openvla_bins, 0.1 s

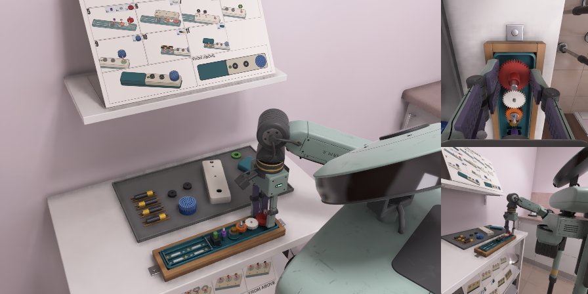R 110 166 1016, -1 83 55, 46 50 -74, 39. Base. Camera 1611, 1 -83 -55

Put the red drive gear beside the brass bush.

128 128 128 128 128 128 144 128 128 128
